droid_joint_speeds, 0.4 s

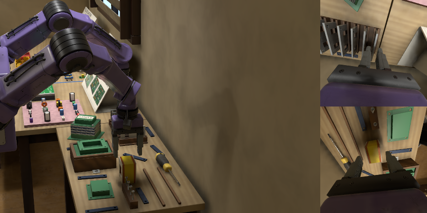R joints 135 22 35 108 -35 -62 -19, 471 -142 872, 0 0 -100, -100 5 0, 68. L joints 130 -10 -24 86 49 -62 -14, 560 332 864, 0 0 -100, 1 100 0, 20. Torso joints 676. Base. Camera 120 -1618 1591, 28 90 -35, 96 -29 2

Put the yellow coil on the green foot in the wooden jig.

[-0.14, -0.05, -0.07, 0.01, -0.18, 0.25, 0.01, 0.28, -0.12, 0.03, 0.03, -0.02, -0.02, 0.14, -0.07, 0.79, 0.000, 0.000, 0.000, 0.000]
